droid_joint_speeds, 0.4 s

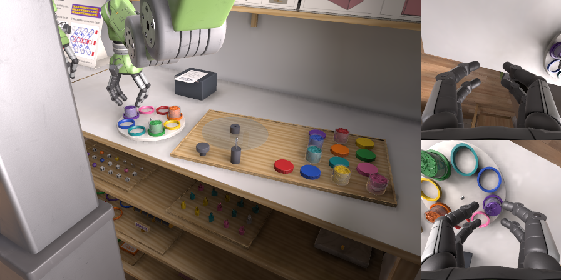R joints -56 42 15 40 140 119 84, 406 288 870, 0 1 -100, -37 93 0, 39, tips 19 -28 146, 18 27 146, -18 27 146, -18 -27 146. L joints 50 -27 89 50 57 -145 111, 328 496 935, 0 0 -100, 23 -97 0, 40, tips 18 28 147, 18 -28 147, -18 -28 146, -18 28 147. Torso joints 722. Base. Camera -256 -385 1277, 74 43 -52, 51 -86 1

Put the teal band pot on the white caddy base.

[0.21, -0.78, 0.77, 0.48, -0.50, 0.78, -0.71, 0.64, 0.000, 0.000, 0.000, 0.000, -0.002, 0.000, 0.000, 0.000, 0.000, 0.000, 0.003, 0.000, 0.00, 0.00, 0.00, 0.00, 0.00, 0.00, 0.00, 0.68, 0.000, 0.000, 0.000, 0.000, 0.000, 0.000, 0.000, 0.000, 0.000, 0.000, 0.000, 0.000, 0.000, 0.000, 0.000, 0.000]
